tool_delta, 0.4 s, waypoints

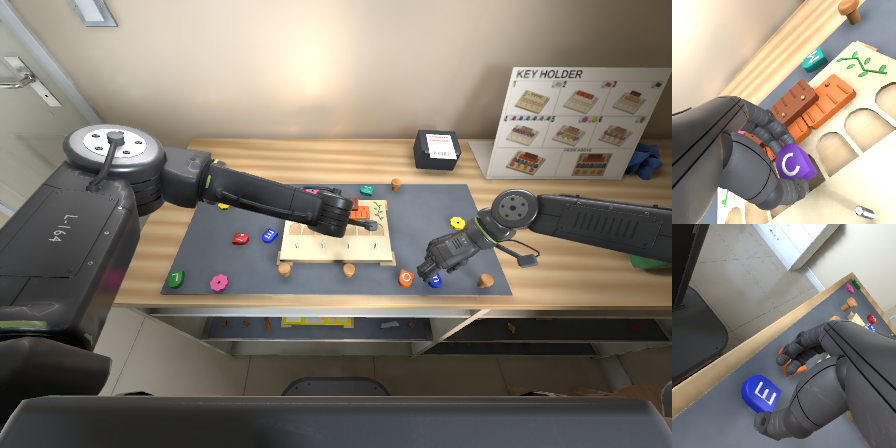R 226 519 241, 0 100 0, -97 0 -25, 47, tips 13 9 104, 20 70 105, 5 69 105, -9 34 55, -18 33 50. L 1 514 375, -1 100 5, -1 5 -100, 31, tips 13 -18 104, 20 -62 105, 5 -62 105, -9 -35 47, -18 -35 43. Base. Head 0 54. Camera 565, 0 81 59, 100 0 0

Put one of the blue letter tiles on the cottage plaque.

R499501501500500500497t500502500i500497500m500498500l500500500 L498500501500500500485t501479494i499511498m500511496r500499499l501501501 B500500500
